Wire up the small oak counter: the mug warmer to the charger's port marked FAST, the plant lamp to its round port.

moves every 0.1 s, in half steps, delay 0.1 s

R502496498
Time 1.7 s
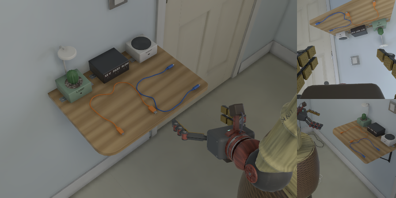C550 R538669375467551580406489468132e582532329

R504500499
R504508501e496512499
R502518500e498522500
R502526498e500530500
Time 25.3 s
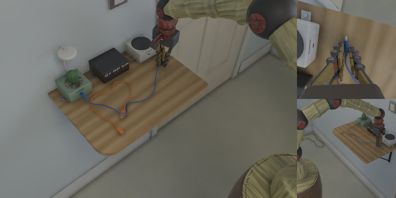C550 R517721484493598518584516449011e581601395

R469476458544478535500
R461484456542466526500e529476442
R455488457537458511500
R449492456529452497500
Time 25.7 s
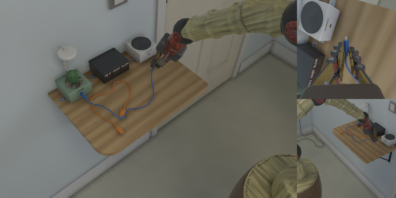C550 R510717475466584543585547475011e588595380

R448496454523450486500
R448496454520448481500
R447498456520448479500
R445502457518448479500
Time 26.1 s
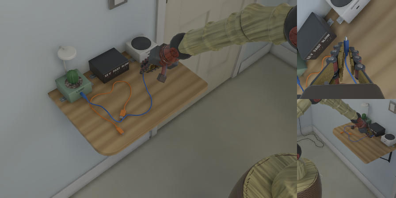C550 R498716465458580543591538517011e585595377

R444504461511450474500
R447504468500452465500
R448504476489456459500
R449506480482462456500
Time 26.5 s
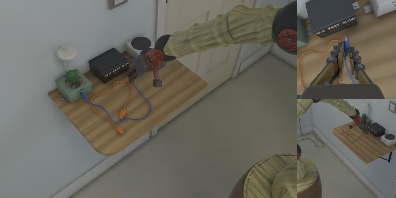C550 R486718457463587533584517552011e576597381

R454508487476470457500
R459508492475478461500
R466510498478486467500
R473510503482494476500
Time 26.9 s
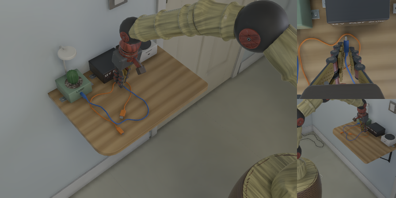C550 R476721455487599511574502568011e558607391

R481510505490500488500
R489506506
R497502504
hold
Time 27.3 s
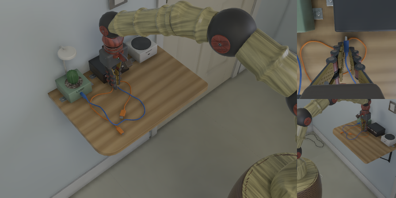C550 R471723456496600504573500568011e553613394

hold
hold
hold
R502496500
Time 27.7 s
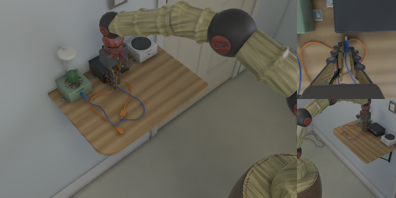C550 R471723456496600505573500568011e553613394

R502496500
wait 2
R502496502498500500500
R501496504
R499496506
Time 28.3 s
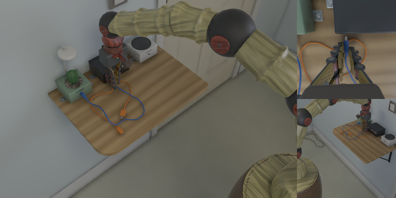C550 R471723457496600504573500568011e552614395

R499496504
R499496504
R497496504
R497496506
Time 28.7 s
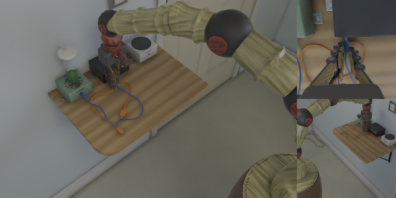C550 R470723458496600504573500568011e551615396

R497496507
R497496507
R494496509
R492496511
